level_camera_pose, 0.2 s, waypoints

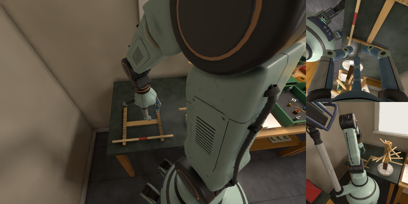R -14 506 338, 16 98 -9, 13 7 99, 25, tips 0 -20 147, 18 11 146, -18 10 146. Base. Head -52 51. Camera 682, 0 78 63, 100 0 0
R497626334516598491513507599025t500500500i500500500m500500500 B500500500 E500500

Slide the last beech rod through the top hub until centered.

R488637330516599495505505600025i501500500
